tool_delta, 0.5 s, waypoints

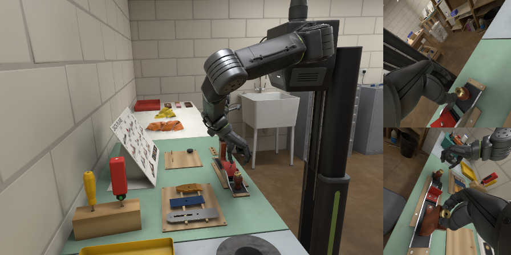R 136 372 1136, 1 100 2, -25 2 -97, 20, tips 12 24 104, 20 55 105, 6 58 105, -8 34 53, -18 33 48. L 163 387 889, 0 100 0, -97 0 26, 32, tips 13 -17 104, 20 -62 105, 6 -62 106, -8 -34 56, -18 -33 50. Base. Camera 1357, -1 27 96, 100 3 0

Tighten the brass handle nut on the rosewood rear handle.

R498501498498500623483t502511497i499495499m499492497r500500497l501500496 L500500500500501500501t500501501i500500500m500500500r500500499 B500500500
